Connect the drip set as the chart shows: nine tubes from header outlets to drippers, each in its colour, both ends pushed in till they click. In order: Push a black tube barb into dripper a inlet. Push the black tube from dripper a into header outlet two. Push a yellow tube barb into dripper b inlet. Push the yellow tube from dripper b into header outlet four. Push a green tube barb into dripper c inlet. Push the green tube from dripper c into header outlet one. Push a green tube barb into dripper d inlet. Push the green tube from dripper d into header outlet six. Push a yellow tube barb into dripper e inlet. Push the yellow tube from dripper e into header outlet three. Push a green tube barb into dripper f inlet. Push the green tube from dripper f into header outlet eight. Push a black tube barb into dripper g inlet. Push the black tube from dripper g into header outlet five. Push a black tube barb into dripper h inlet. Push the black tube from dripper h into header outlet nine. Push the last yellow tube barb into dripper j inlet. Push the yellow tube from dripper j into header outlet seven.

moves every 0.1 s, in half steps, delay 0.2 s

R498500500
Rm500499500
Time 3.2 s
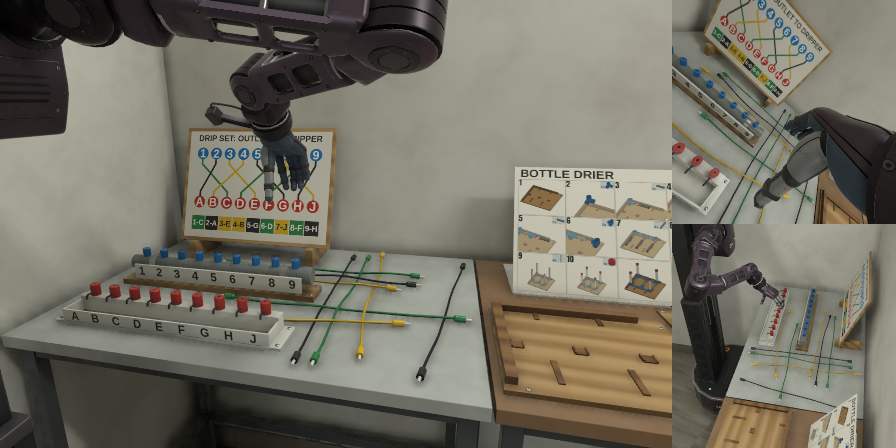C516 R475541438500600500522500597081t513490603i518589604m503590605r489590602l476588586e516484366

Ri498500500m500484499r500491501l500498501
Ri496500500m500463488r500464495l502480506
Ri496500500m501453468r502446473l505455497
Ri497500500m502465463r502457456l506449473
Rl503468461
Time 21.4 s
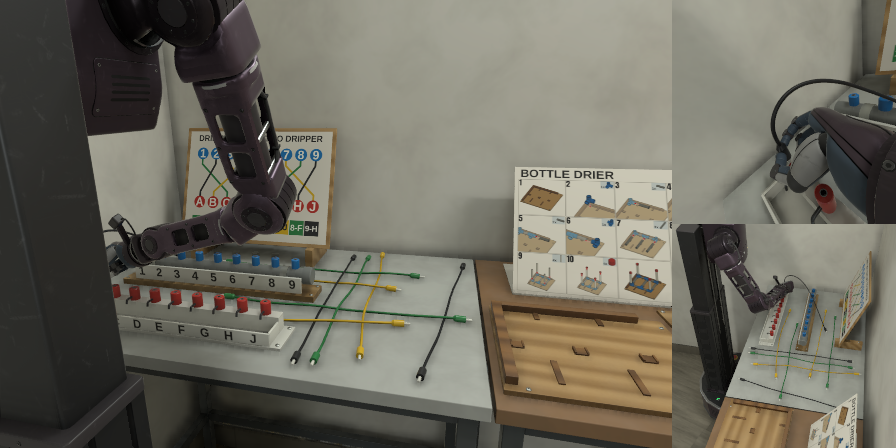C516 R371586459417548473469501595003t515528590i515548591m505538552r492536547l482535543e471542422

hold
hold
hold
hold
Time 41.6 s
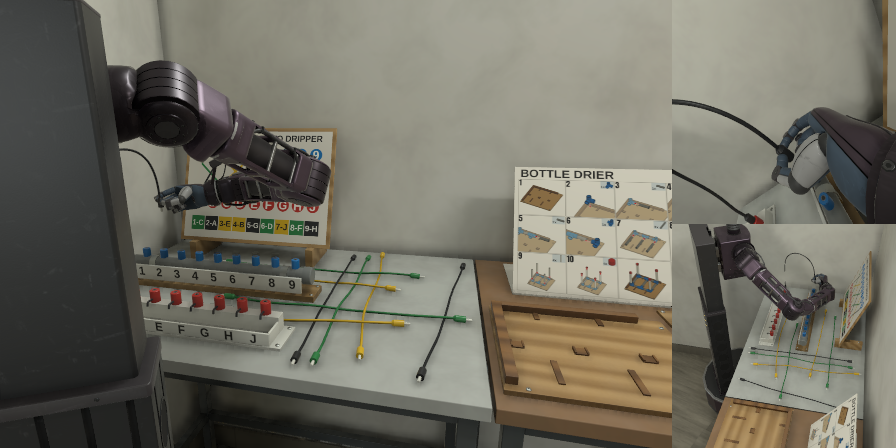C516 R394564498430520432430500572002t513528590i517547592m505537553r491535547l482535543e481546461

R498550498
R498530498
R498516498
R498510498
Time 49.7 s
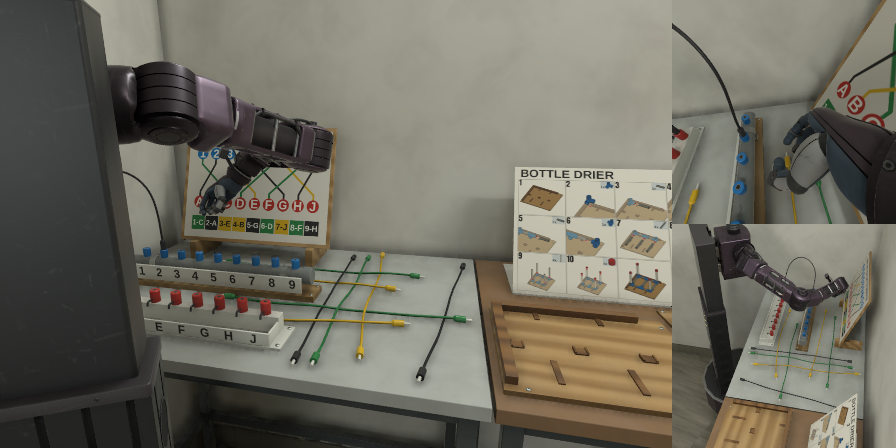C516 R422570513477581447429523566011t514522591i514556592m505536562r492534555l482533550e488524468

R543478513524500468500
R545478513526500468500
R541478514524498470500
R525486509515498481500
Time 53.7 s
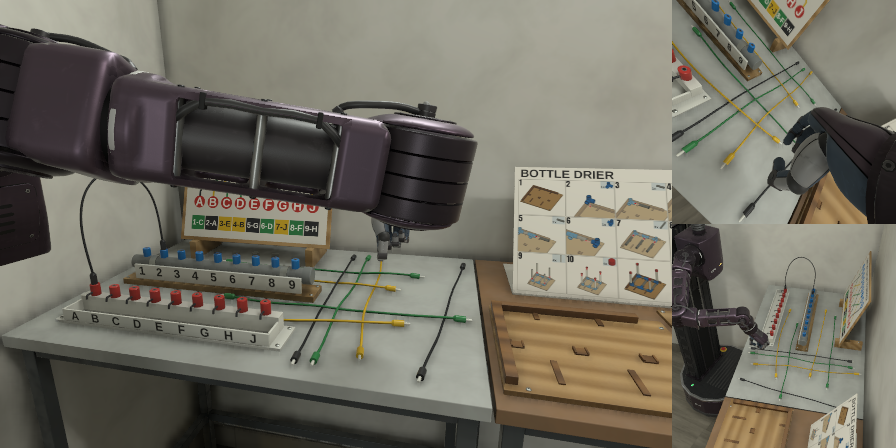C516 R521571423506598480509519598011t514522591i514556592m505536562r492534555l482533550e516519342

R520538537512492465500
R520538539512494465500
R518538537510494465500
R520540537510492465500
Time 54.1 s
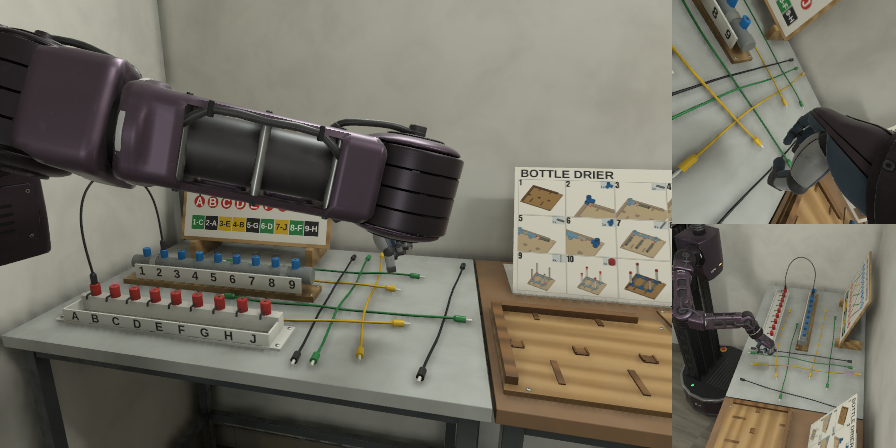C516 R526579431530595489507509599011t514522591i514556592m505536562r492534555l482533550e514524347

R518546533510492469500
R516554527508494473500
R509560519507496482500
R505562512505498488500
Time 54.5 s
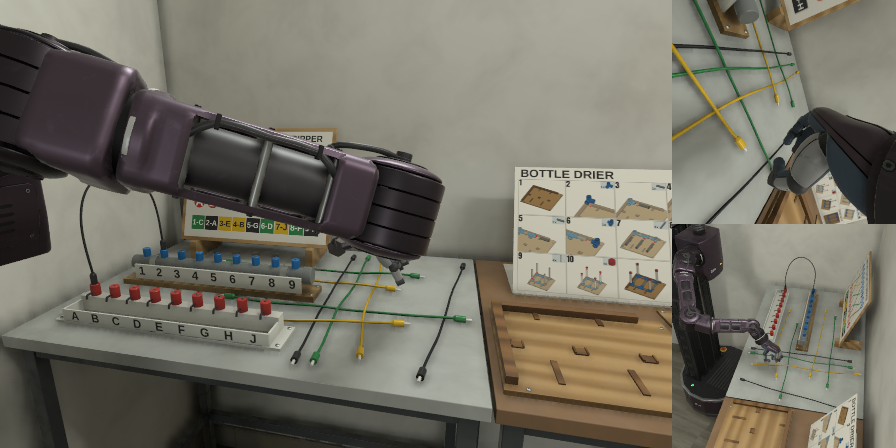C516 R531588438550587496503502600011t514522591i514556592m505536562r492534555l482533550e511531352

R502544506
R500524500
R498510500
R498508498500500498500
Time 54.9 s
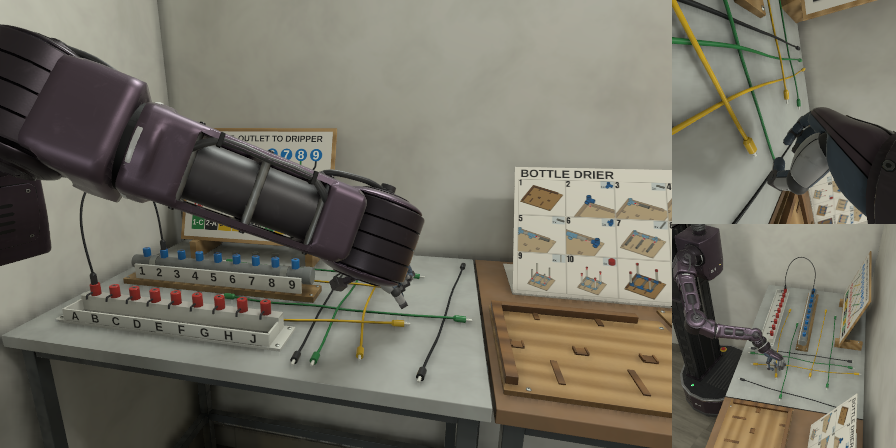C516 R532598440554584499503500600011t514522591i514556592m505536562r492534555l482533550e508537354

hold
hold
hold
hold
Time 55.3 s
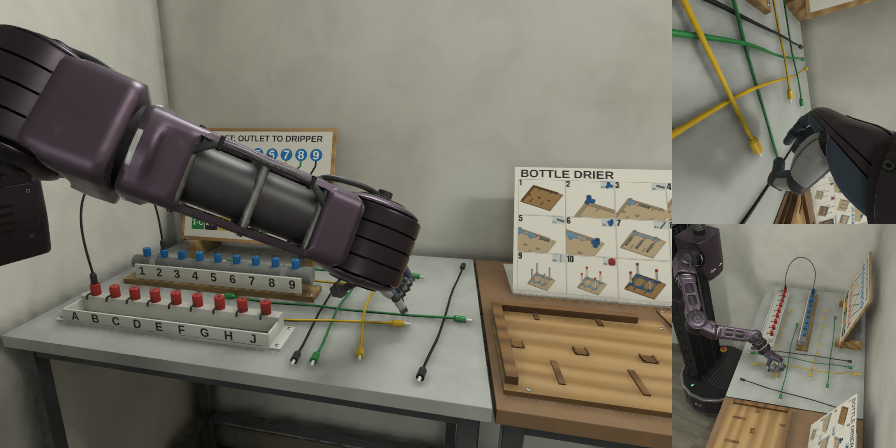C516 R532599440555584499503500600011t514522591i514556592m505536562r492534555l482533550e508538355

hold
R498496500
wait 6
R490526499
R484552499e487522511
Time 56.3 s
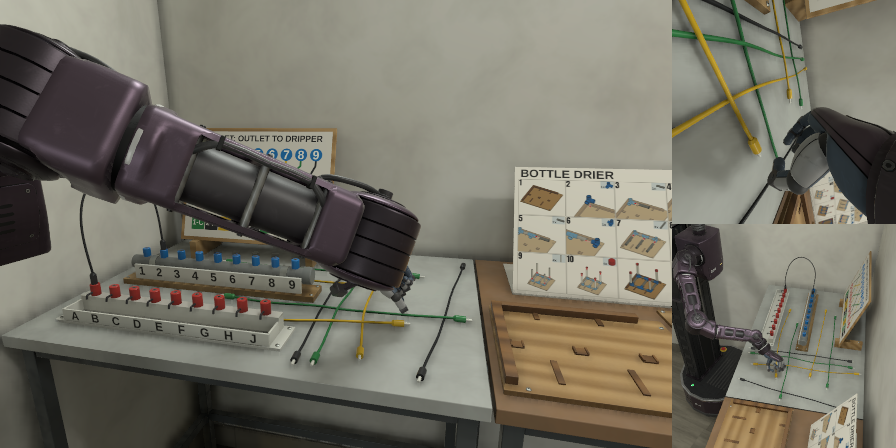C516 R532599440555584499503500600011t514522591i514556592m505536562r492534555l482533550e508538354

R486552499
R492534500
R496518500
R498508500
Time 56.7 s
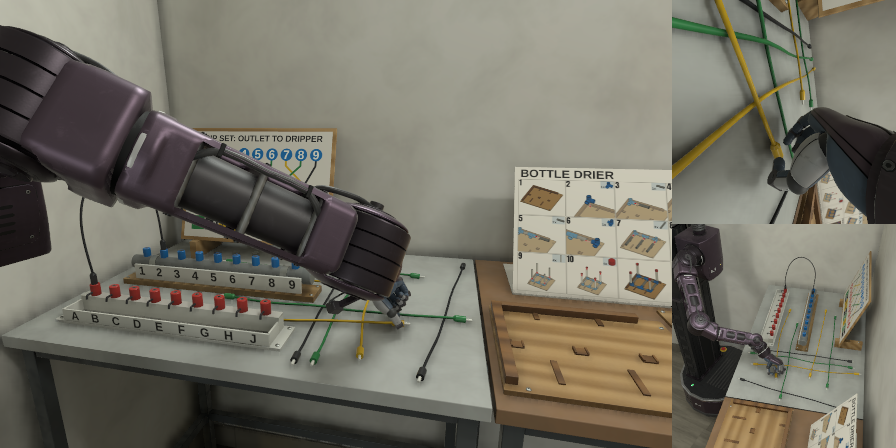C516 R530608440555584498503500600011t514522591i514556592m505536562r492534555l482533550e505542356

hold
R498500498
hold
hold
Rt500505500i500495500
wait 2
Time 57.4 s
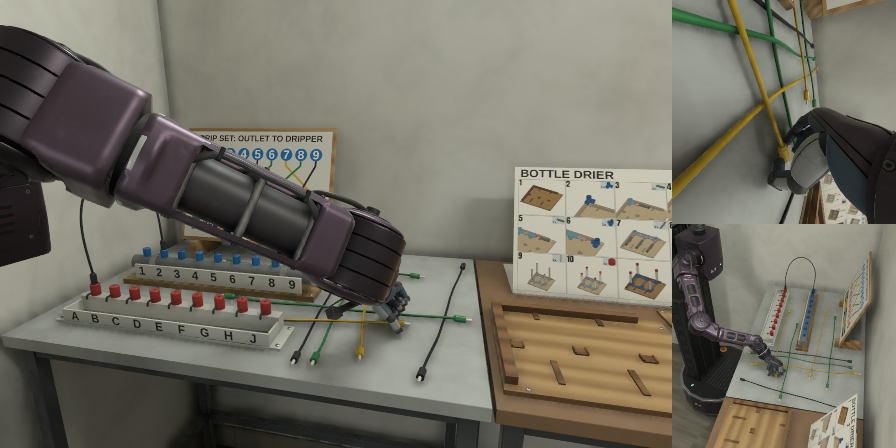C516 R530609440555584499503500600011t514522590i514556592m505536562r492534555l482533550e505543357

Ri500495500
Rt500501500i500495500
Rt500497500i501495500
Rt500500499i500498499
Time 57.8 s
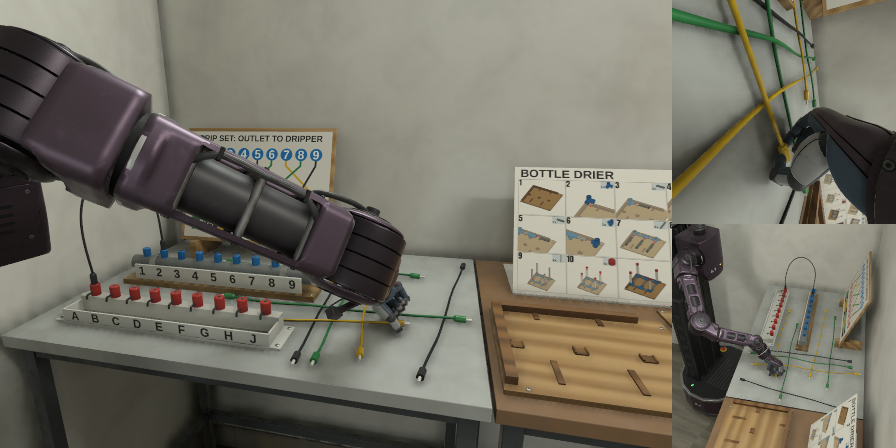C516 R530609440555584499503500600004t514527591i515550592m505536562r492534555l482533550e505543357

Rt501507496i501494496m500500498r500500498l501500499
Rt502513493i502491493m500500497l501500498
Rt502510495i502492495r500500497
Rt501505498i501496498m500500497l501500498
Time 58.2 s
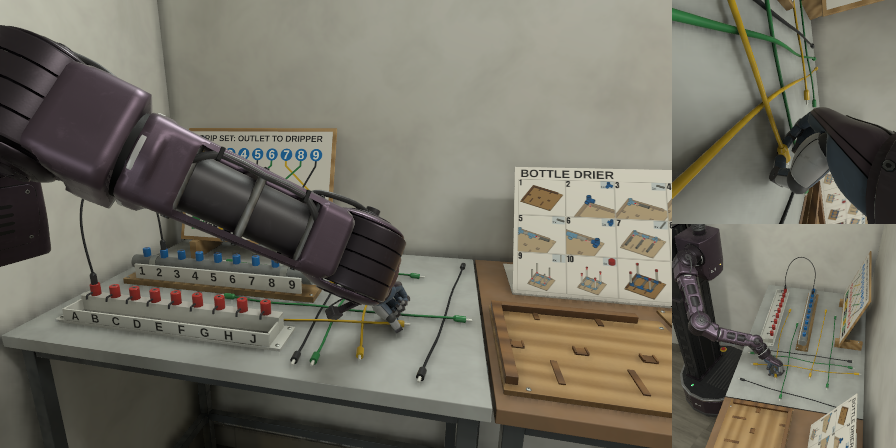C516 R530609440555584499503500600003t515527589i515548591m505536561r492534555l482533549e505543357

Rt500503499i500497499r500500498l501500498
Rm500500497r500500498
Rr500500498l500500498
Rt500506498i501495498m500500497r500500498l500500498
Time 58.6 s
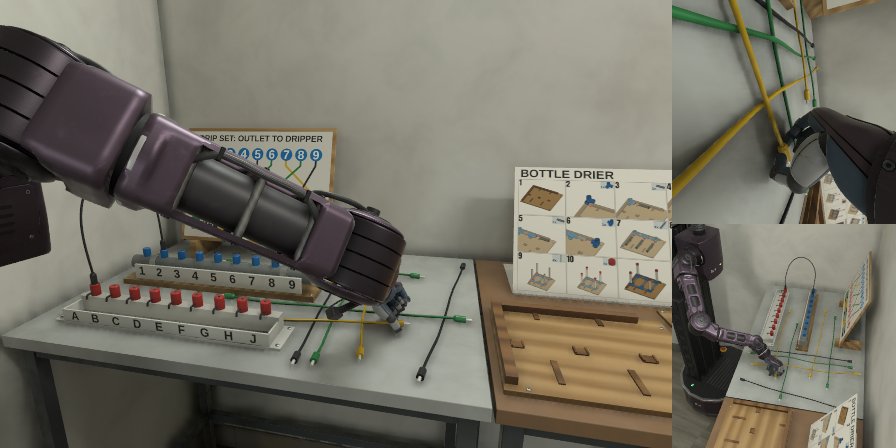C516 R530609440555584499503500600003t515527589i515549591m505536557r492534552l483533546e505543357

R500488500500500502500
R500466502r500500498l500501499
R504438504502502504500i501494498m500501499l500501499
R508416504504502506500
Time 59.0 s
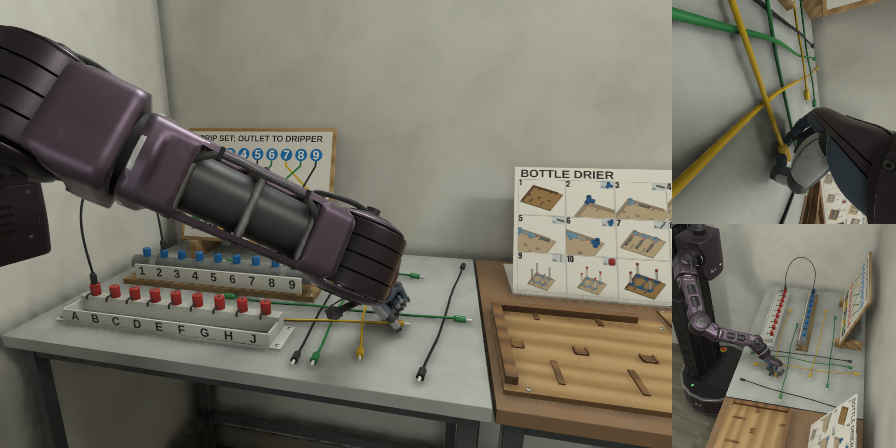C516 R530608440554584498503500600002t514528589i515549591m506536554r492534550l482533544e506541356

R514400503504502508500t501506498i501494497m500501499r500501499l500501499
R516390505505504510500m500501499
R516384507505504512500t501507498i501492496
R516384507505504514500t502509497i502491495r500501499e521438491
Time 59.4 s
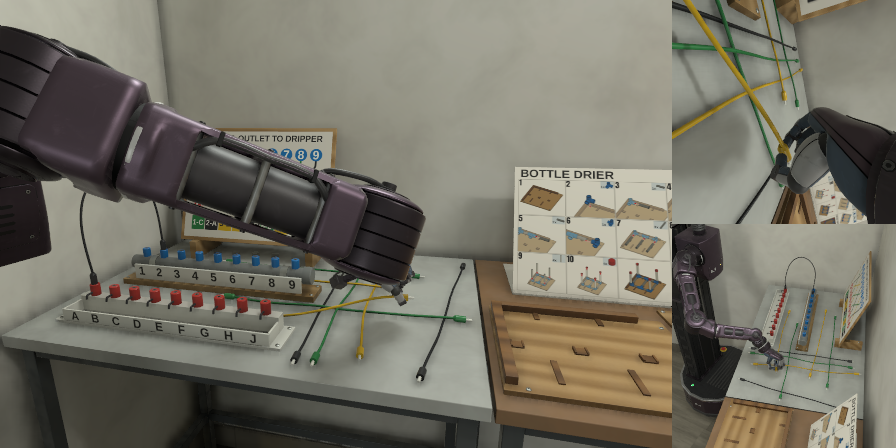C516 R533587441549587500505497600003t514528590i515548592m505538553r492534548l482535543e511532353

R516382507507504512500t501507497i501493496
R516384505507506512500t502509496i502491495
R516384505505506512500t501505498i501494497r499501499
R518384507505504512500
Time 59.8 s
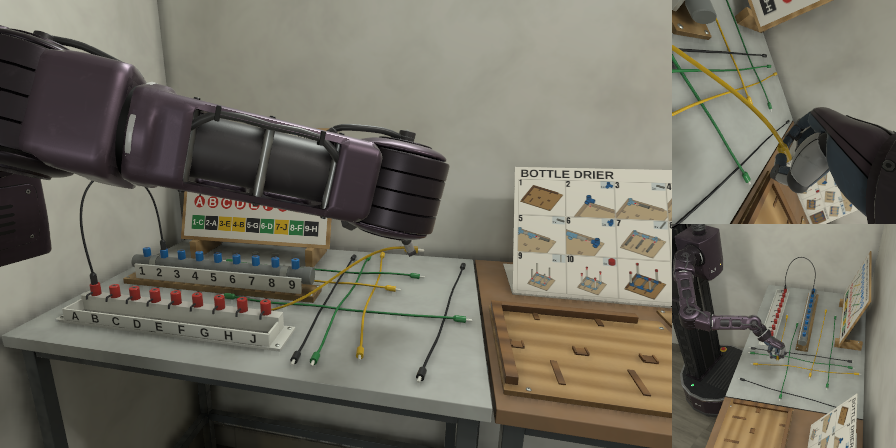C516 R536566442543590503508494600003t515528590i515548592m505538553r492535547l482535543e514520351

R518382507505504512500
R516384507505504512500
R516382507507504512500
R516382505507504510500
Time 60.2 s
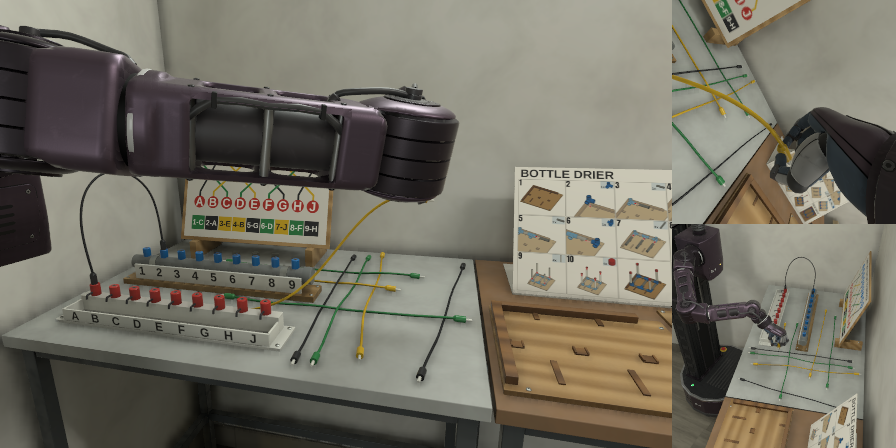C516 R540542444535594505512491599003t515528590i516548592m505538553r491536547l482535543e515511353

R514390503505506512500
R510400501503508514500e492448527
R502422494503512516500t501507497i501492496e495448514
R491448485501516520500t501506498i501494497e498458500
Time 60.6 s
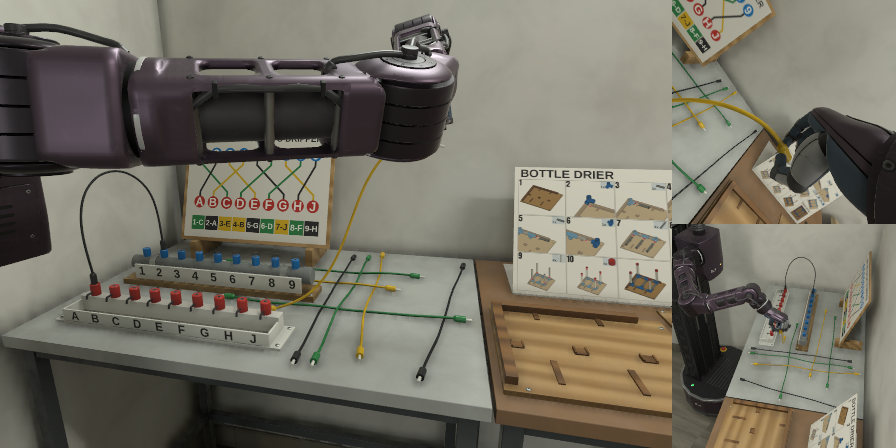C516 R544517445525597507517488598003t515528590i516548592m505538553r491536547l482535543e514501359

R482476475497520524500t501505498e499472484
R474496468496524526500e505476478
R470506464494526528500e504480466
R468508464494526530500t500506497e504478466
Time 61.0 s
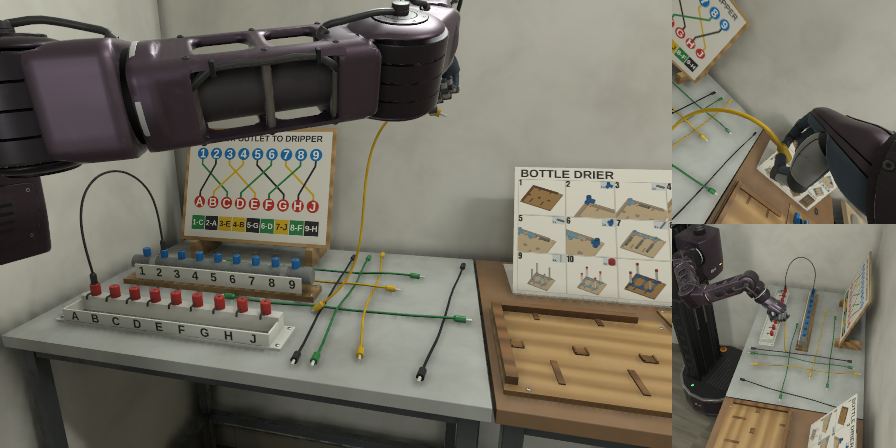C516 R541511440510599504532493595003t515528590i515548592m505538553r491536547l482535543e514494357

R470512464494526530500t501507497i502493496e502482464
R470510464496526530500t501509496i502491495e504480468
R470510464496526530500t501510496i501490494e502482466
R470510464494526530500t502511495i501489493e500480466
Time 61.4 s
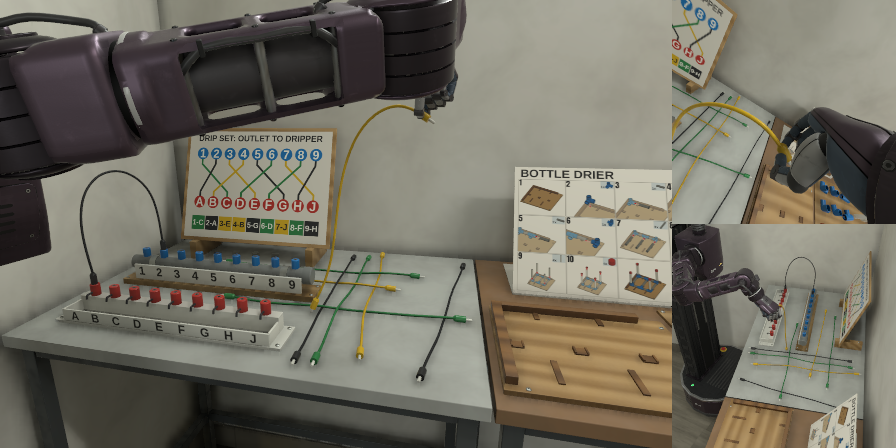C516 R535513434491600500548504588003t515528590i517548592m505538553r491536547l482535543e515490350

R468512464494524530500t502510496i502490494e500486466
R464512464496522532500t502511495i503489493e502492466
R456514467496518532500t502512494i502488492e502498466
R444514471498512534500t502512494e500496462
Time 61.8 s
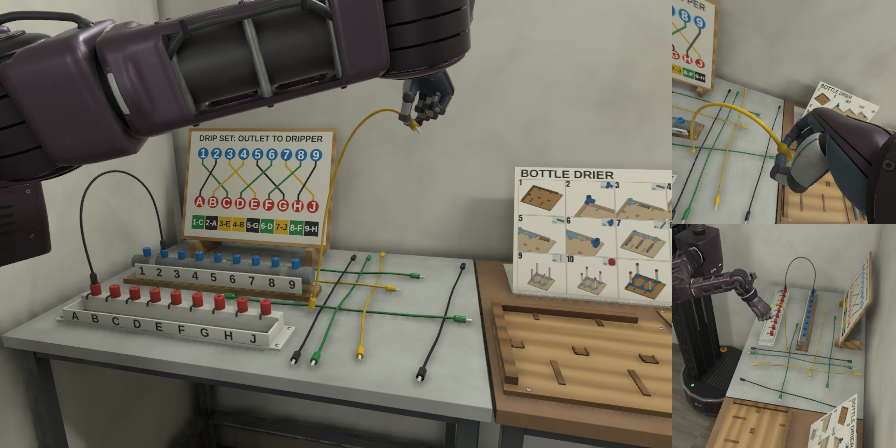C516 R527516425467594501561521576002t515528590i518548591m505538553r491536547l482535543e515487342

R431516478502506536500
R419518483506498538500
R413520487506494540500
R411520487506492540500
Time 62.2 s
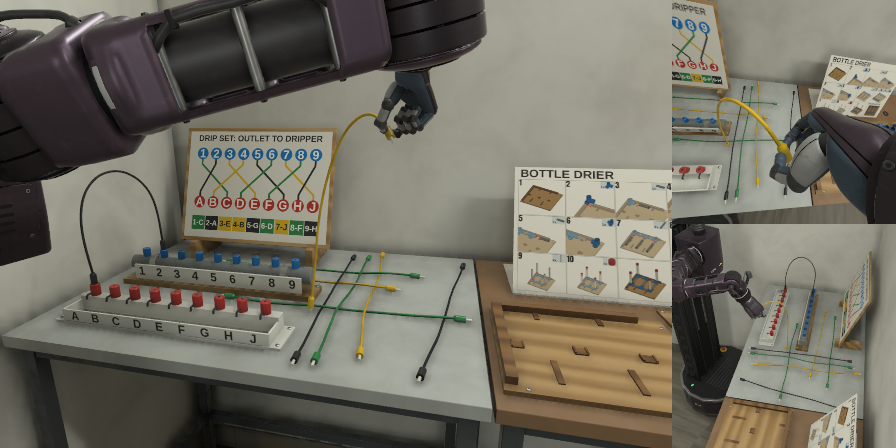C516 R513519420444583504558535574002t515528590i515548591m505538553r491536547l482535543e516488335

R411520487508494540500
R411520487508494540500
R411522487508492540500
R409522488508492540500
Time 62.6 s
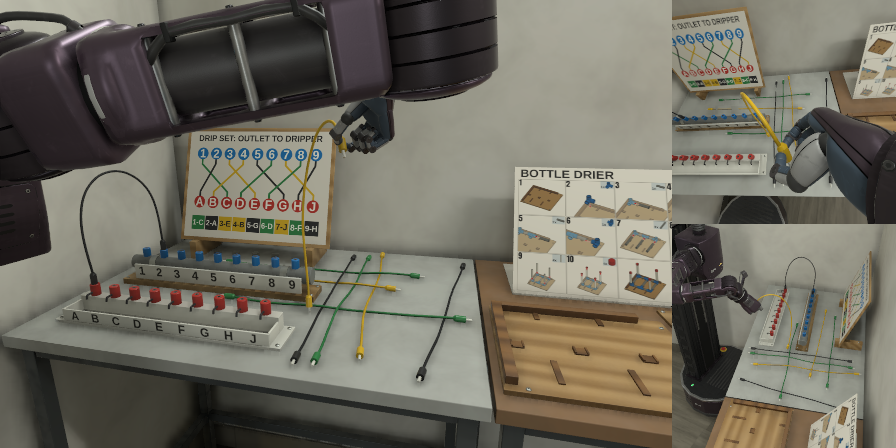C516 R494523418423564505543546578002t515528590i515548591m505538553r491536547l482535543e516494330

R427516490508494532500
R462508496
R490502501502500506500
Rt500508497i502492495
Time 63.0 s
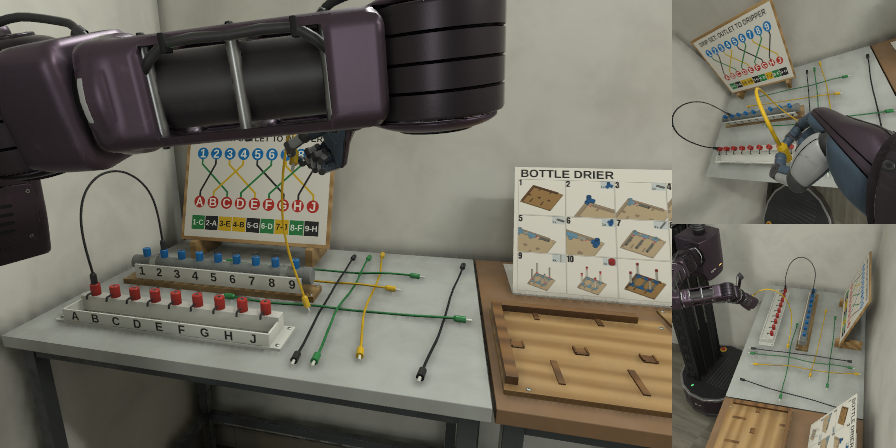C516 R481525416412547504530550581002t516528590i515548591m505538553r491536547l482535543e516498327

R498500500500500500500t500504499i501495497
R484504505504496502500
R449520519515490509500
R416536533523484515500t500505498
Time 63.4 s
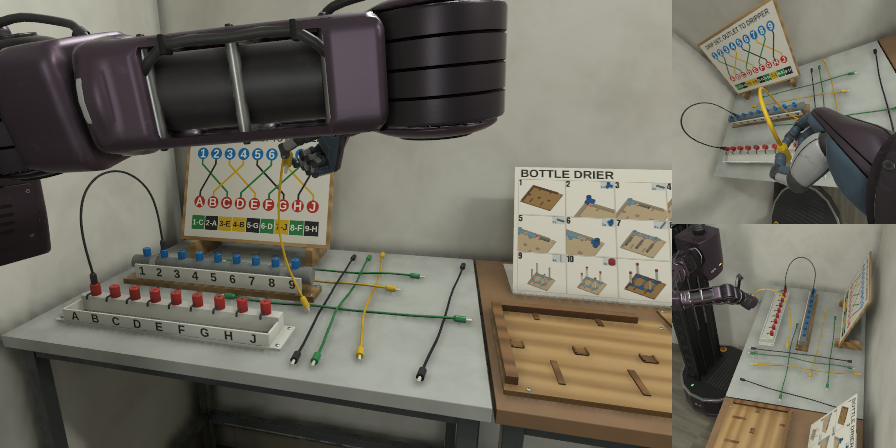C516 R479526416411545504529549582003t515528590i515548591m505538553r491536547l482535543e516499327

R400542538527480518500t500506497i501493496
R398542538529480520500t501508496i502492495e503538556
R398544538529482520500t501509496i502491495
R396544538529482518500t501510495i502490494
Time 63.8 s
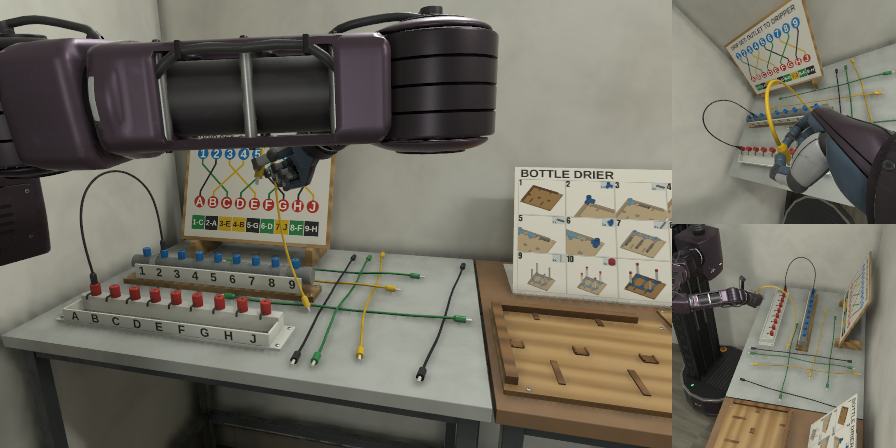C516 R464532422406535500514538591003t515528590i515548591m505538553r491536547l482535543e517505337

R398544538529482518500t501511495i502488493
R398544540527482516500t501512494
R400546542525484513500
R401548544522486507500
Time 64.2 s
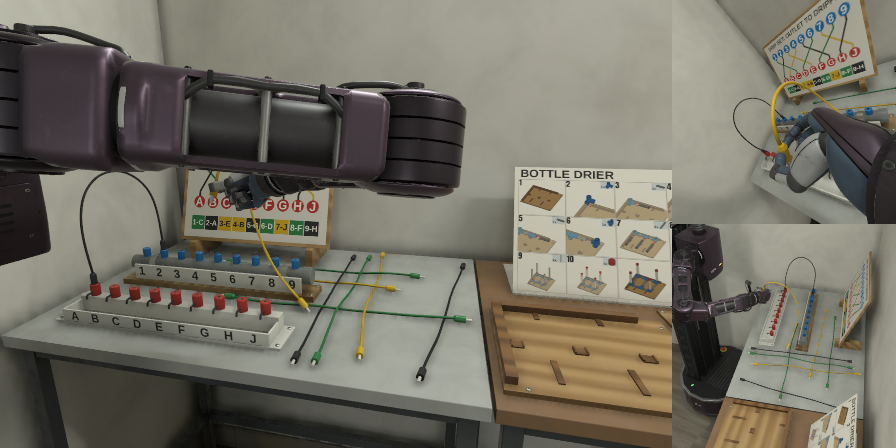C516 R443541430403523493497520598003t515528590i515548591m505538553r491536547l482535543e514521353

R405552544518488499500
R406554544514488493500
R407556546511488489500
R407558546511490489500
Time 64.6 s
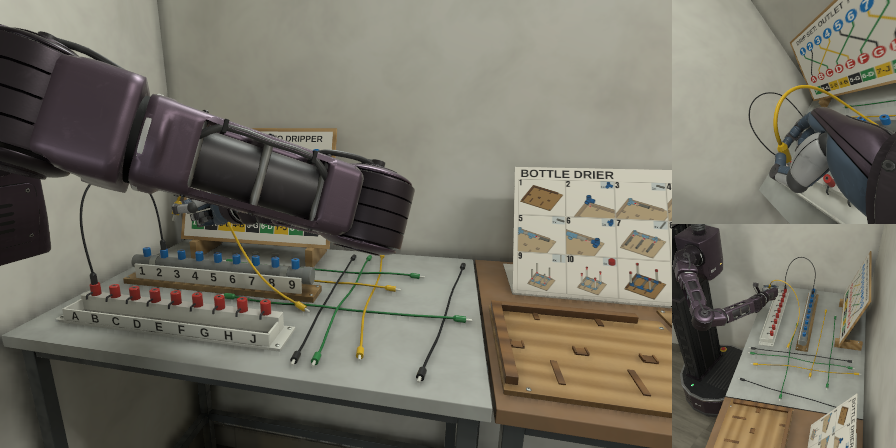C516 R421553440404522484485505599002t515528590i515548591m505538553r491536547l482535543e504535369

R409558546511492487500
R411558546511490487500
R412556543509490487500
R418558539507492488500e421520555
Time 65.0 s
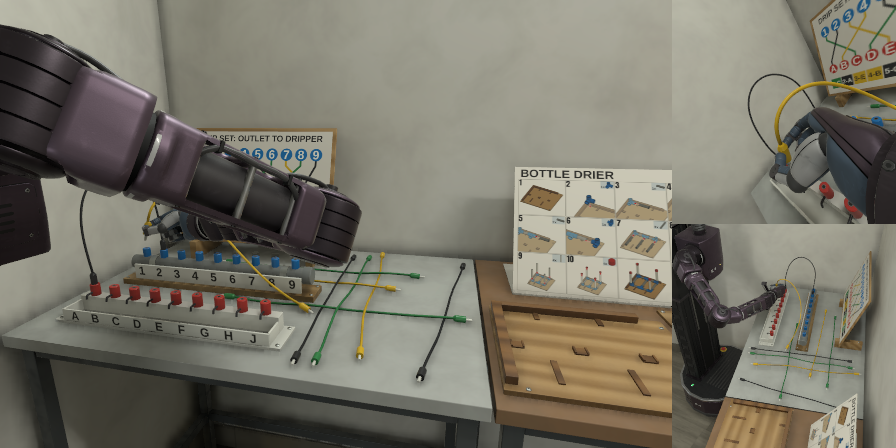C516 R405563448407529480479499598002t515528590i515548591m505538553r491536547l482535543e489544383

R428560530505494484500
R439560522505494482500
R449552515503494482500
R459542511499496484500
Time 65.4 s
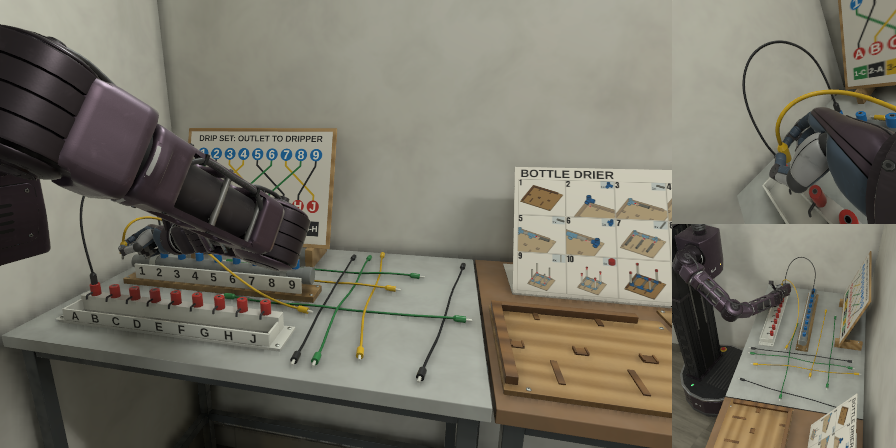C516 R388578456412540475471497596002t515528590i515548591m505538553r491536547l482535543e473547393

R478530505
R492518502500500494500
R500510500t500510496i502490494
R500506500t499505498i501494496
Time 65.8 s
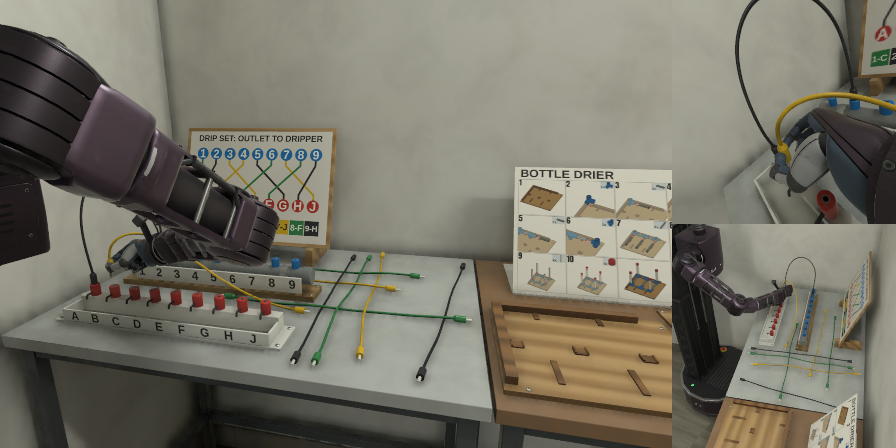C516 R383584457416546473469500595002t515528590i515548591m505538553r491536547l482535543e466548396

Ri501494497
hold
Ri501494497
hold
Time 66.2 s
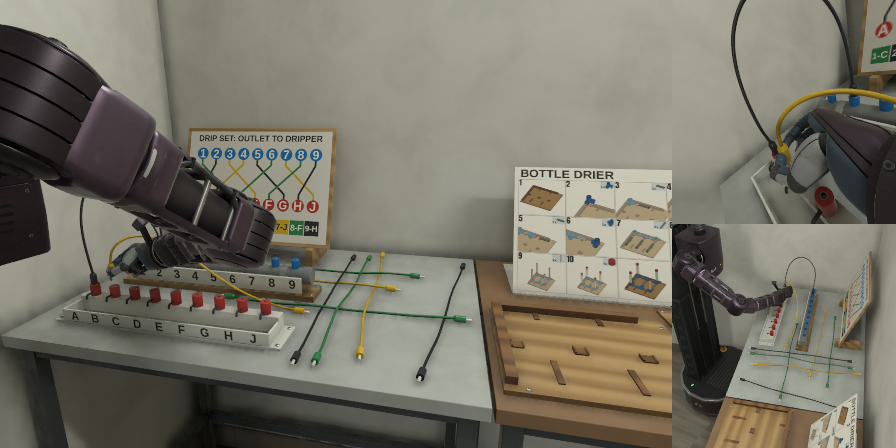C516 R383586457416547473469500595003t514528590i515548591m505538553r491536547l482535543e466548396

hold
hold
R500502498
hold
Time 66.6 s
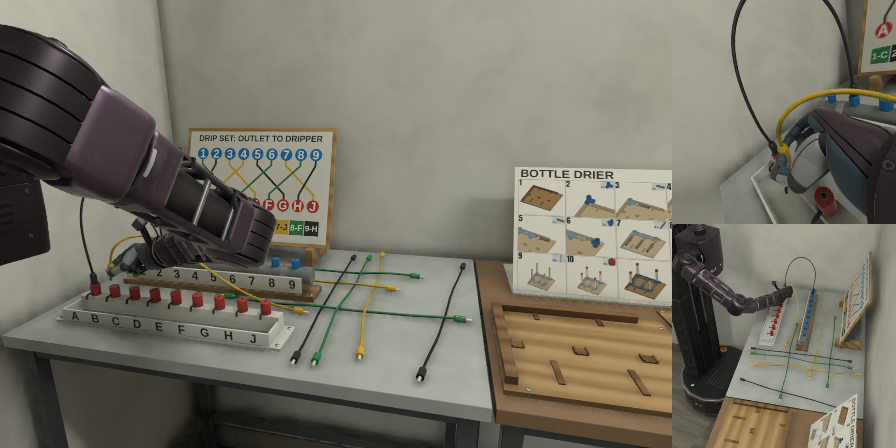C516 R383585457416547473469500595003t514528590i515548591m505538553r491536547l482535543e466548396

hold
R498500500
hold
hold
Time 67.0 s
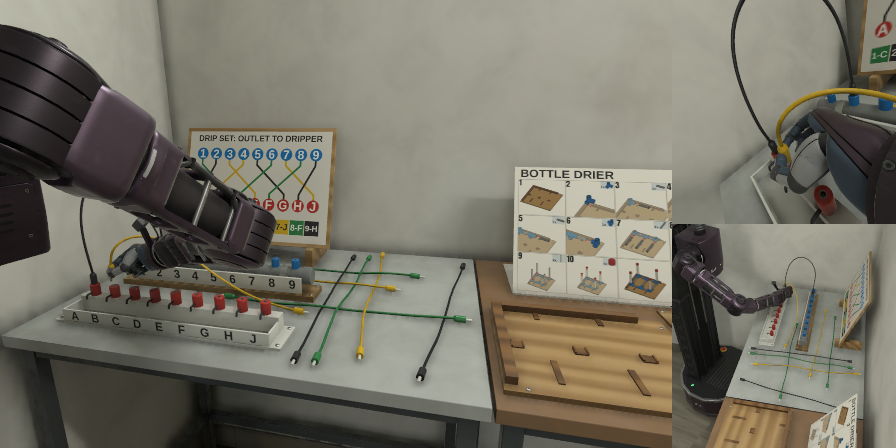C516 R383586457416547473469500595003t514528590i515548591m505538553r491536547l482535543e466548396

hold
hold
hold
R498504502509500487500
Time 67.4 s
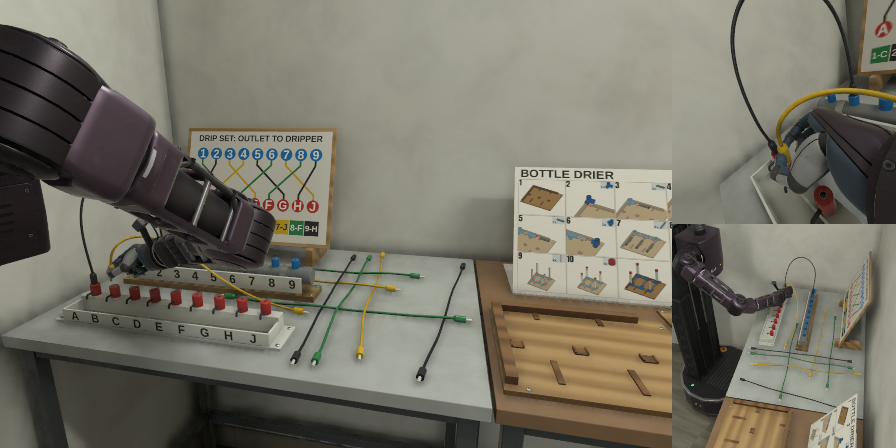C516 R383586457416547473469500595003t514528590i515548591m505538553r491536547l482535543e466548396

R498508504517500475500
R496510502513500479500
R498514500
R498514498500500498500
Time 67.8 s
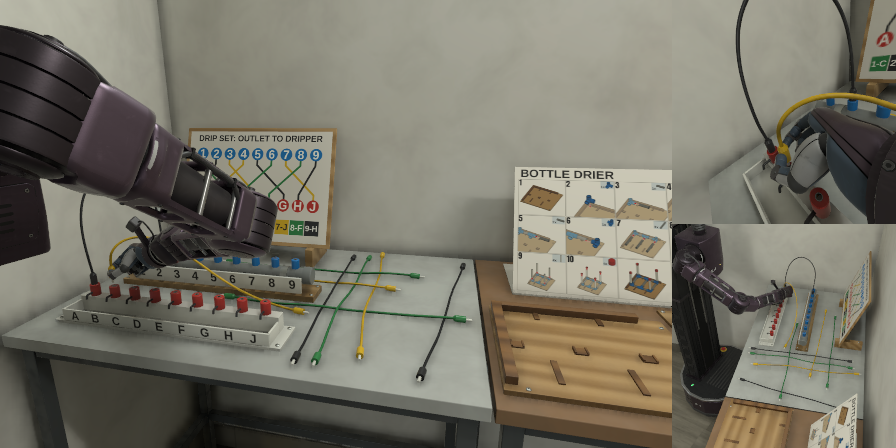C516 R383588458422559477469496595003t514528590i515548591m505538553r491536547l482535543e467544399

R498514498
R498512498
R500512498t501506498i501494496
Rt501507498i502492496
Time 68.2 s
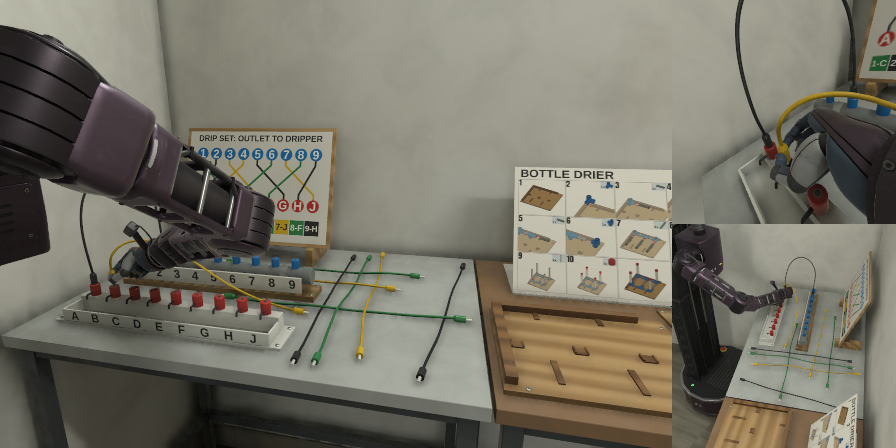C516 R383590458422559477469496595003t515528590i515548591m505538553r491536547l482535543e466545398

R500508498t501509497i502491495
Rt500510496i502490494
Rt500511495i501489493
Rt500512494i501488492
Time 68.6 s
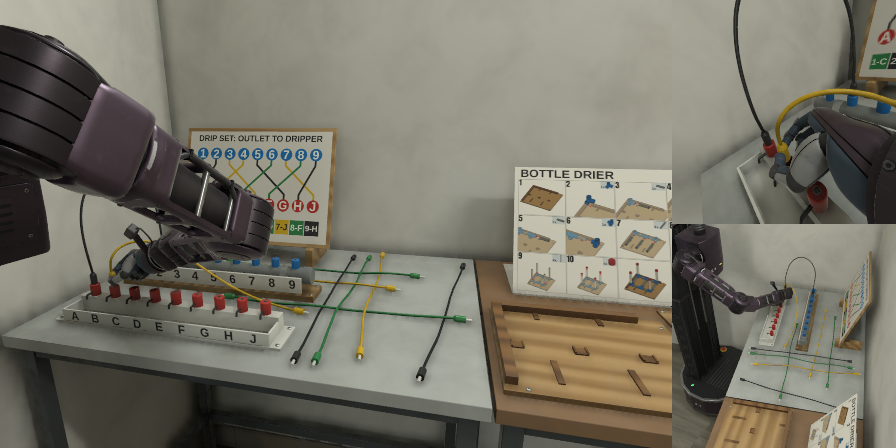C516 R383591458423559477469497595003t516528590i517548591m505538553r491536547l482535543e466546398

hold
hold
Ri501488493
hold
